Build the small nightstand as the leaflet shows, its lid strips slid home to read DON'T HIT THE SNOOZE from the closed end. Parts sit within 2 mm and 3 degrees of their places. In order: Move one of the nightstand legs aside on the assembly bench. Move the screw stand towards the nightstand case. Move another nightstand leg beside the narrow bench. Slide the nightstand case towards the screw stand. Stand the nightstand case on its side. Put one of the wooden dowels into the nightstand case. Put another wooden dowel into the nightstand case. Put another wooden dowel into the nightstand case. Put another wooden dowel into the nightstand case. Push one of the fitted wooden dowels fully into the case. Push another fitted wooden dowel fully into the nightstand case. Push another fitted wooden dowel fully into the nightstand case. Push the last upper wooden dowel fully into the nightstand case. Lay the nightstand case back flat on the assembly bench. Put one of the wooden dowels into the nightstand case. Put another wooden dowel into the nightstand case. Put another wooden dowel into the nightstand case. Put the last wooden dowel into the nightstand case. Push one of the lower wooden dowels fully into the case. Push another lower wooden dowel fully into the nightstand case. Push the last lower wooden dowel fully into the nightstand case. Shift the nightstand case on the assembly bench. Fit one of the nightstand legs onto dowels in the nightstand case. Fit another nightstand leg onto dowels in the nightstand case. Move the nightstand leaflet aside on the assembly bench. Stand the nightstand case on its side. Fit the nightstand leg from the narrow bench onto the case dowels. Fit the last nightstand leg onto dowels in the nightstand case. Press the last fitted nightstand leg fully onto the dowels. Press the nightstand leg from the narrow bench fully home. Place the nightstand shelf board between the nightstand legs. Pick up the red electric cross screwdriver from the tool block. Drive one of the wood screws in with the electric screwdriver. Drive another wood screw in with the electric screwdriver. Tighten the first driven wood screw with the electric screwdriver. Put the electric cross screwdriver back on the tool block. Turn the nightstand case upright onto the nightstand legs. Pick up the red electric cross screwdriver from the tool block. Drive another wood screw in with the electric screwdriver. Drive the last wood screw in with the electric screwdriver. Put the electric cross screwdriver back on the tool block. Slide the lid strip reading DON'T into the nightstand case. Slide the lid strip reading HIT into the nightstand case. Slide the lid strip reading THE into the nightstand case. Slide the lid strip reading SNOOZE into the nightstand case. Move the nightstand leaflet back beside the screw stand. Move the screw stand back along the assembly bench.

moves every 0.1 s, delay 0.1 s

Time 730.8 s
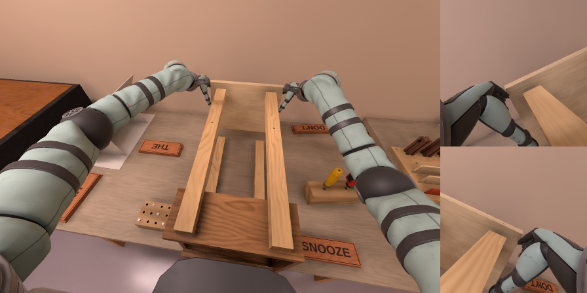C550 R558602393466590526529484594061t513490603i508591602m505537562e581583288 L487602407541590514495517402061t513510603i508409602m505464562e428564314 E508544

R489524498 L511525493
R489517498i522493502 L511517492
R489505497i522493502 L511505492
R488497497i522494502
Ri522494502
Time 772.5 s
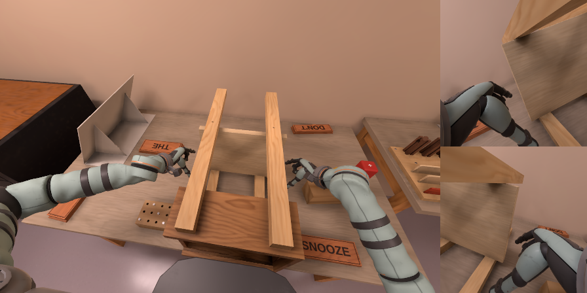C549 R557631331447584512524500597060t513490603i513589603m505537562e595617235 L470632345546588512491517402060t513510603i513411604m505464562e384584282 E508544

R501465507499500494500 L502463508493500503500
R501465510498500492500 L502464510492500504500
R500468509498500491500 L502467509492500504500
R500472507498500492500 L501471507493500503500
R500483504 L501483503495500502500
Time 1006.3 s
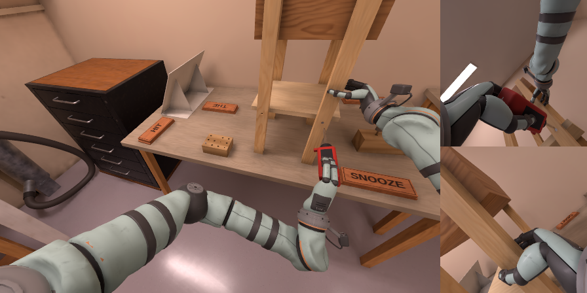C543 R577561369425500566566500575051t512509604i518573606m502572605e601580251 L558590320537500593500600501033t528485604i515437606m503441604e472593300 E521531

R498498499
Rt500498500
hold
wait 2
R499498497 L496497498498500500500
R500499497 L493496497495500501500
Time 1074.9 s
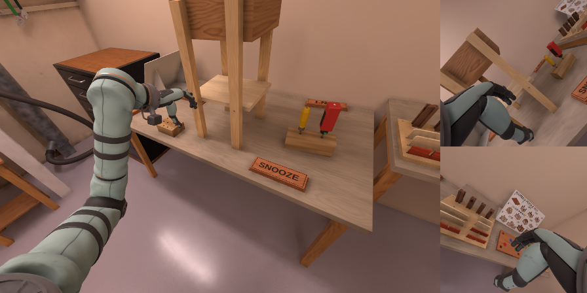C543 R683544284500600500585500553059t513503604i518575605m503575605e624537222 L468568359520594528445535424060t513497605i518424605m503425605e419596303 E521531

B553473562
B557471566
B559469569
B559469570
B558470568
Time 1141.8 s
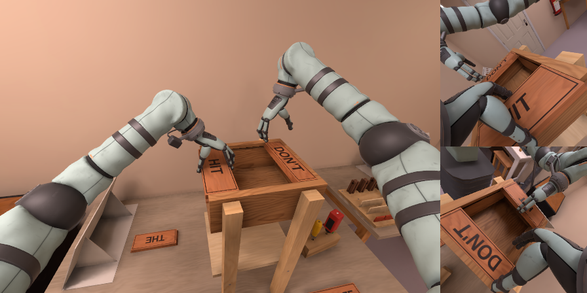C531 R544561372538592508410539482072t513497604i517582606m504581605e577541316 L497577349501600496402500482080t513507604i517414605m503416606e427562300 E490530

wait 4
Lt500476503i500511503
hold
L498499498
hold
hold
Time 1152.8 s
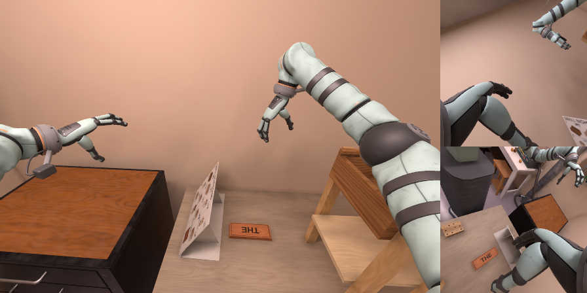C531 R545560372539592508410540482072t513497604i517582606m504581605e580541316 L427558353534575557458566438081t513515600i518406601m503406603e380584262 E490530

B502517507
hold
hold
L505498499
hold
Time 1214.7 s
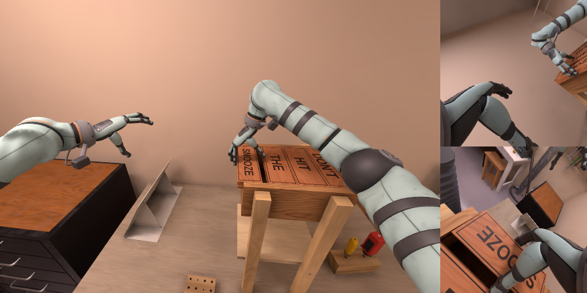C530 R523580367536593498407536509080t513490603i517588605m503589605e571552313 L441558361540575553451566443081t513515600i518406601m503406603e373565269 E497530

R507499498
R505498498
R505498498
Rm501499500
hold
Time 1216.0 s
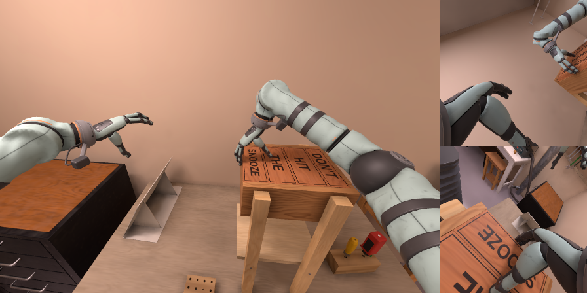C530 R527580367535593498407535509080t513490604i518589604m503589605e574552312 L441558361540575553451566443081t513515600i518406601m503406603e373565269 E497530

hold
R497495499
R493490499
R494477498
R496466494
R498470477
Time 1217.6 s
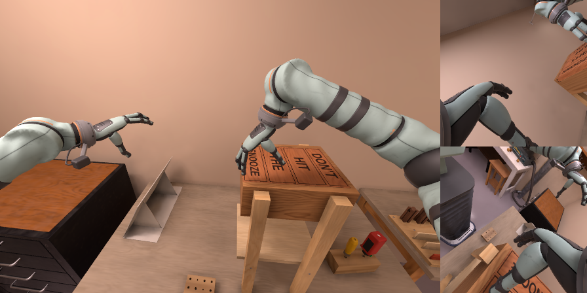C530 R525566338536593498407536509080t513490604i518589604m503589605e591543305 L441558361540575553451566443081t513515600i518406601m503406603e373565269 E497530

B499503495
B499508486
B498514475
B497520466
B497526457
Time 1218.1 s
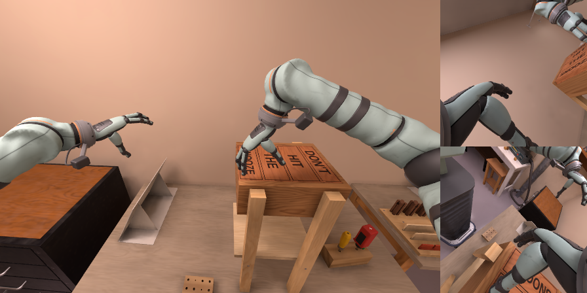C530 R525566338535594498407535509080t513490604i518589604m503589605e589543305 L440557361539575553451566443081t513515600i518406601m503406603e371565268 E497530

B497531448
B496535440
B496538434
B496541430
B496544426
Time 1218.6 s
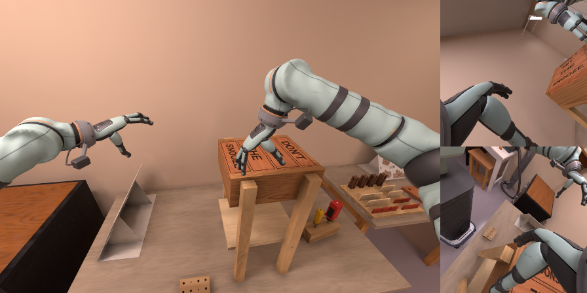C530 R525566338535594498407535509080t513490604i518589604m503589605e590543309 L441558361540575553451566443081t513515600i518406601m503406603e374565266 E497530

B496546422
R499499499 B496547420
B496546421
B496545423
B496544426
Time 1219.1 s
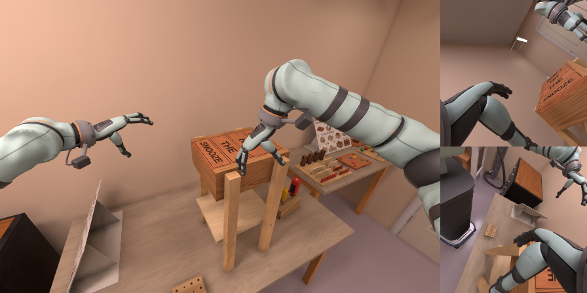C530 R525566338535593498407535509080t513490604i518589604m503589605e591543309 L441558361540575553451566443081t513515600i518406601m503406603e374565266 E497530

B496542429
B496538434
B496534441
B497530449
B497525457
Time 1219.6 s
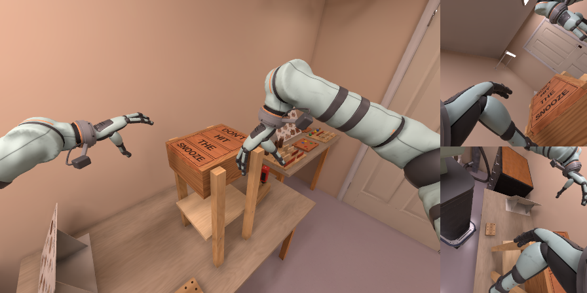C530 R526566338536593498407536509080t513490604i518589604m503589605e591543308 L441558361540575553452566443081t513515600i518406601m503406603e374565267 E497530

B498520466
B498515475
B499509485
hold
hold
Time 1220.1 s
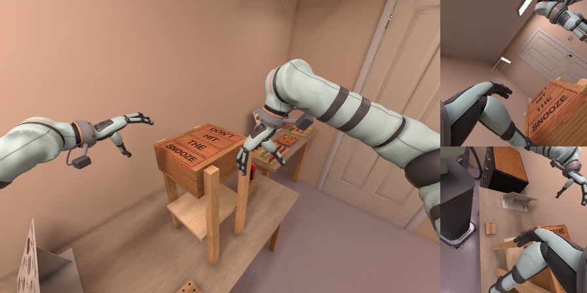C530 R526566338536593498407536509080t513490604i518589604m503589605e592543305 L441558361540575553452566443081t513515600i518406601m503406603e374565269 E497530

B500500500
hold
Lt500499501i500501501m500501500
Lt500497502i500503502m500502501
Lt500496502i500504502m500504502
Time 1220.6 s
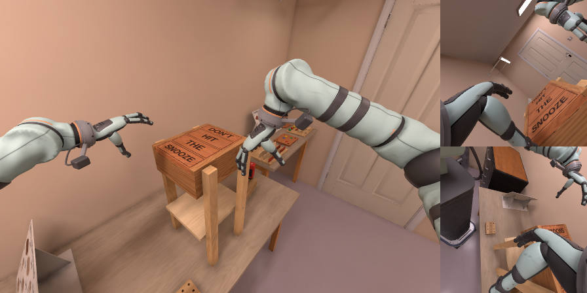C530 R525566338535594498407535509080t513490604i518589604m503589605e590543305 L441558361540575553451566443081t513515601i518407602m503406603e372565269 E497530

Lt500496502i500504502m500504502
hold
hold
hold
hold
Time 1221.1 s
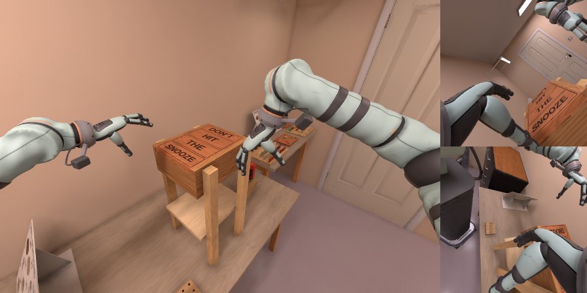C530 R525566338535593498407535509080t513490604i518589604m503589605e590543305 L441558361540575553451566443081t512511603i518411604m503410605e373565269 E497530

E511503
E535511
E568522
E601532
E626540
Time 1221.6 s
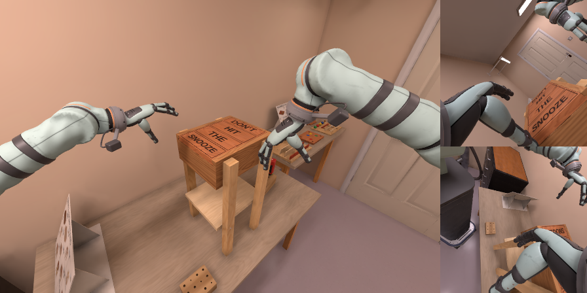C534 R544565331535593492410535526080t513490604i518589604m503589605e603542288 L465556369548575545442566452081t512511603i518411604m503410605e382564291 E507533

E638545
E638545
E623540
E597531
E561520
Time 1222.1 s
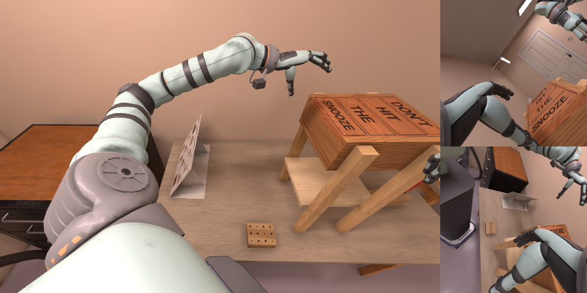C547 R603560273520593470452535580080t513490604i518589604m503589605e616537202 L572551355566575500425566505081t512511603i518411604m503410605e457559355 E550547

hold
hold
hold
hold
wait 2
L490510506503500504500t500498500i500504501m500503500
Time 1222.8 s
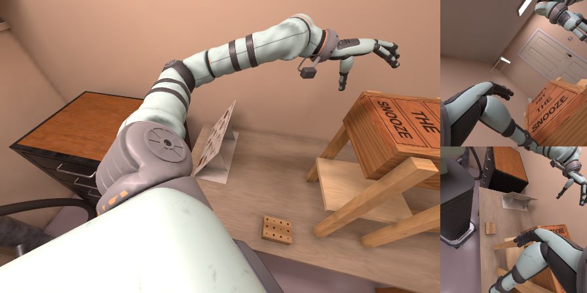C549 R607559262516593468461535585080t513490604i518589604m503589605e612536190 L585550347566575493426566513081t512511603i518411604m503410605e470558359 E556549

L481522515505500508500t500493501i500511501m500508500
L475529521506500511500t500488501i500515501m500513500
L472533524507500513500t500485501i500513500m500513500
L471534524508500513500t500487500i500505500m500513500
L471534524508500514500t500495500i500505500m500505500
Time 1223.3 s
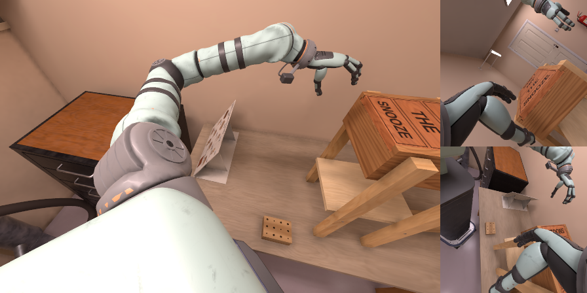C549 R607559262516594469461535585080t513490604i518589604m503589605e612536190 L575563356554584500417553518062t513499605i518426605m503423605e462557358 E556549

L472535524508500514500t500495500i500504500m500505500
L472535524508500514500t500494500i500505500m500501500
L472535524507500514500t500498500i500501500m500502500
L472535523507500513500t500495500i500504500m500502500
L471535524508500513500t500501500i500499500m500501500
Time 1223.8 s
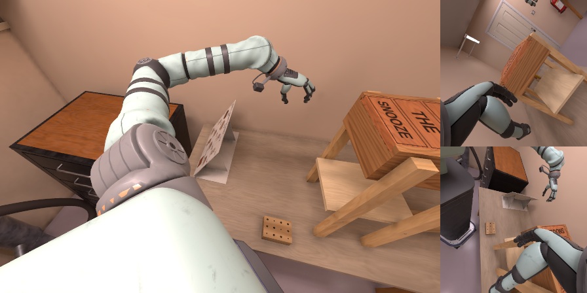C549 R607559262516594469461535585080t513490604i518589604m503589605e612536190 L558584371531594513407527525046t513489605i518432605m503430605e453556357 E556549

L471535524508500514500i500499500
L472535524508500514500
L472534524508500513500
L472535524508500513500
L472535523508500513500
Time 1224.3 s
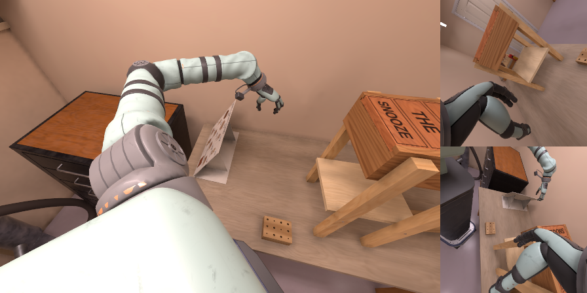C549 R607559262516593468461535585080t513490604i518589604m503589605e613536190 L541606387505596528404497527046t512490605i518432605m503431605e450558356 E556549

L473535523508500513500
L472535523508500514500
L472535524508500514500
L472536524508500513500
L472536523509500513500
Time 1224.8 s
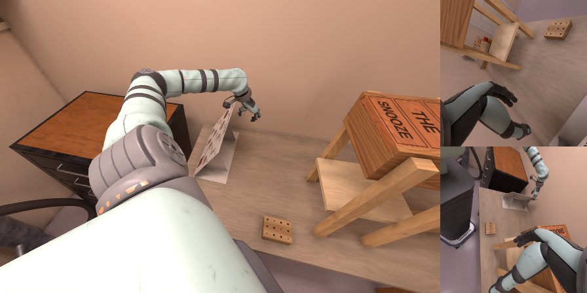C549 R607559262516593468461535585080t513490604i518589604m503589605e613536190 L526625400484590540407472526046t512490605i518432605m503431605e451563355 E556549

L473534522509500513500
L478528519507500511500
L483521514505500508500
L491510507503500504500
L497502501
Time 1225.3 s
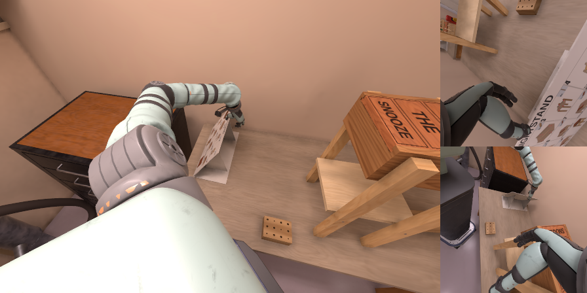C550 R607559262516593468461535585080t513490604i518589604m503589605e613536189 L513642412466579551416451521046t512490605i518432605m503431605e455571355 E556549

hold
hold
hold
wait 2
L501497498
hold
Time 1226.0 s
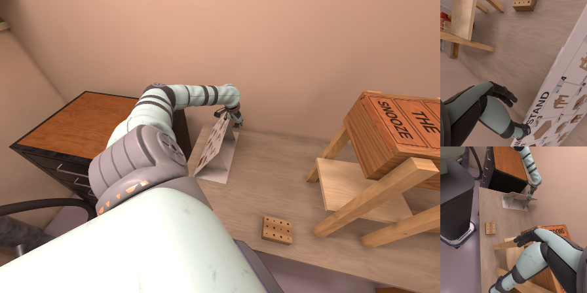C550 R607559262516593468461535585080t513490604i518589604m503589605e613536190 L512643413466578552416450521046t512490605i518432605m503431605e455571355 E556549

hold
hold
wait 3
L495509505
L490518510
L490519511501501500500
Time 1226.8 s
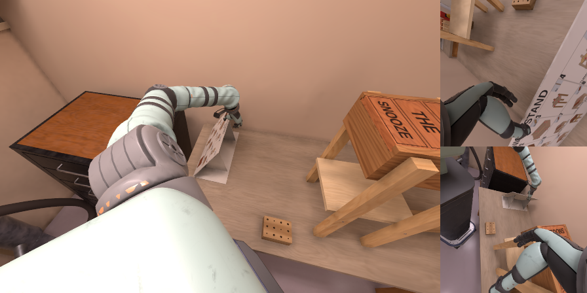C549 R607559262516593469461535585080t513490604i518589604m503589605e613536190 L511646415466578552416450521046t512490605i518432605m503431605e456573355 E556549

L492515509
L494511506
L496507504
L498502502
L499499499
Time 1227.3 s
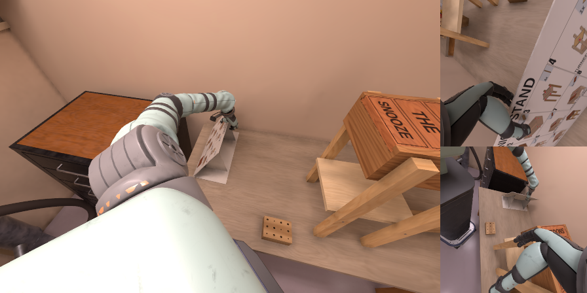C550 R607559262516593468461535585080t513490604i518589604m503589605e613536189 L507654420466578552416449521046t512490605i518432605m503431605e459578353 E556549

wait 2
Lt500497500i500503500m500502500
Lt500495500i500505500m500505500
Li500505500
Lt500495500i500505500m500505500
Lt500496500i500505500m500505500
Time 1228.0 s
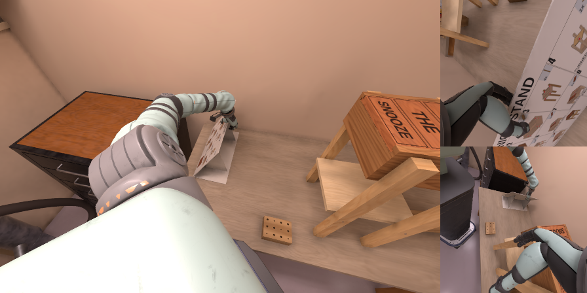C550 R607559262516593468461535585080t513490604i518589604m503589605e613536190 L507654420466578552416449521038t513486605i518436605m503435605e459579353 E556549

Lt500496500i500505500m500505500
Lt500496500i500505500m500505500
Lt500496500i500505500m500505500
Lt500495500i500505500m500505500
Lt500495500i500505500m500505500
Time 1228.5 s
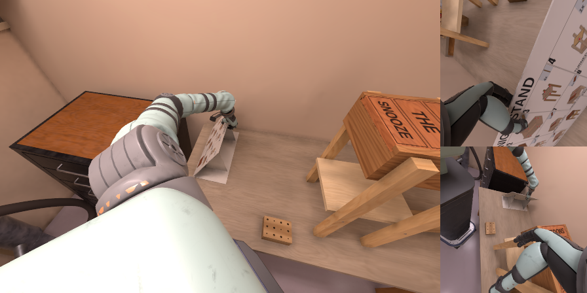C550 R607559262516593468461535585080t513490604i518589604m503589605e613536190 L507654420466578553416449521023t513480605i518444605m503444605e459578353 E556549

Lt500495500i500505500m500505500
Lt500495500i500505500m500505500
Lt500495500i500506500m500505500
Lt500495500i500506500m500505500
Lt500495500i500506500m500505500
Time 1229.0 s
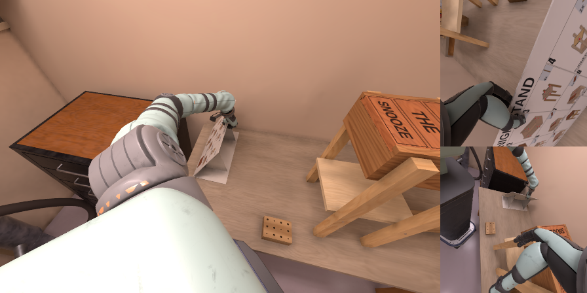C550 R607559262516593468461535585080t513490604i518589604m503589605e613536190 L507654420466578552416449521010t513473605i518451606m504451605e459578353 E556549

Lt500495500i500505500m500505500
Lt500495500m500505500
Lt500498499m500501500
Lt501486494i499511495m500503497
Lt503474487i498518491m501508495
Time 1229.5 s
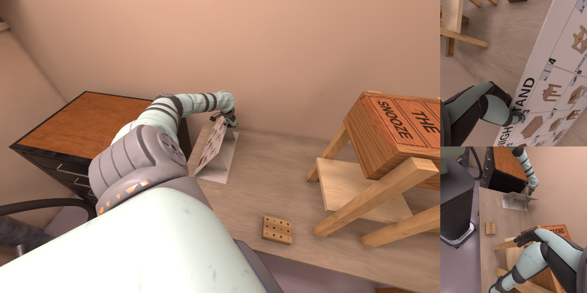C549 R607559262516593468461535585080t513490604i518589604m503589605e612536190 L507654420466578553416449521000t513469605i518456606m503456606e459578353 E556549

Lt504467481i497523487m501511493
L500496498t504469482
L500486498m500510494
L500475499
L500471499
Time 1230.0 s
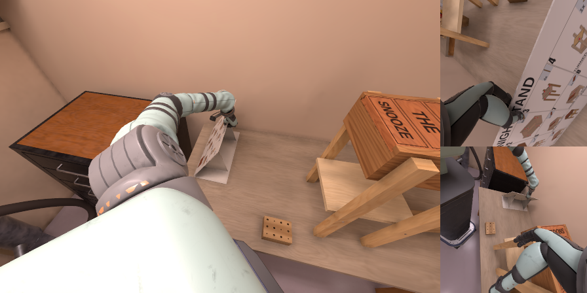C550 R607559262516593468461536585080t513490604i518589604m503589605e613536189 L507652419466578552416449521000t513466604i518457606m504457604e459577353 E556549

L500473498
L500483497
hold
L500497499
L500497499
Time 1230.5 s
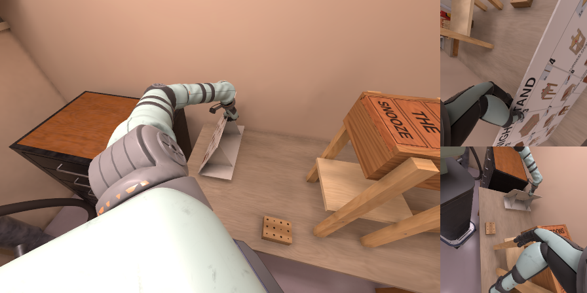C550 R607559262516593468461535585080t513490604i518589604m503589605e613536189 L507642420466578552416450521000t513467604i518457605m503457604e455572354 E556549

Lt504469482m501508496
hold
hold
hold
hold
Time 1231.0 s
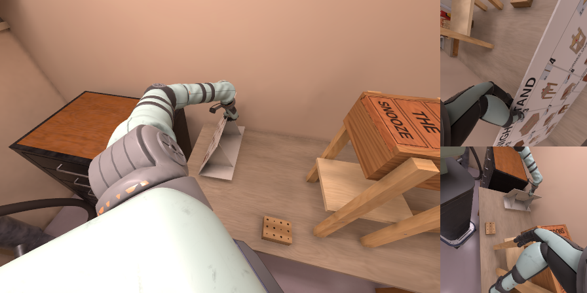C550 R607559262516593468461536585080t513490604i518589604m503589605e612536189 L507642420466578552416450521000t514467604i518457606m506457604e455572354 E556549

L503497495500495501500
L506496492499489502500
L508495490499485502500
L509494489499483502500
L509495488499483502500
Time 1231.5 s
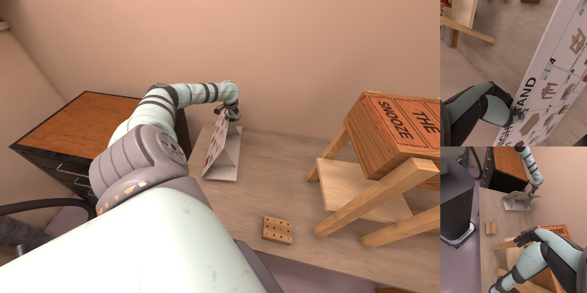C550 R607559262516593468461536585080t513490604i518589604m503589605e613536189 L509642417458578546415448510000t514467604i518457606m506457604e458571355 E556549

L509494488499483502500
L509494489499483502500
L509495489499483502500
L509495489499483502500
L509495489499483502500
